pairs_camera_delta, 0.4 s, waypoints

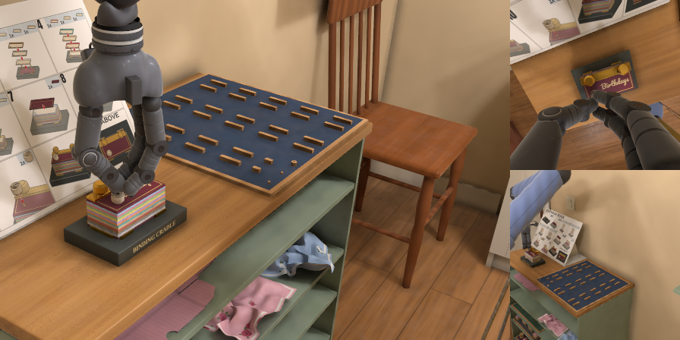R -176 11 899, -7 89 46, 81 -21 54, 0, tips 0 -6 175, 15 6 177, -15 6 177. Camera 1346, 7 -88 -46

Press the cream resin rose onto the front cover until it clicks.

position x=+0 y=+4 z=+1 thumb thumb_x=+0 thumb_y=+4 thumb_z=-2 index index_x=+0 index_y=-4 index_z=-1 middle middle_x=+0 middle_y=-3 middle_z=-1
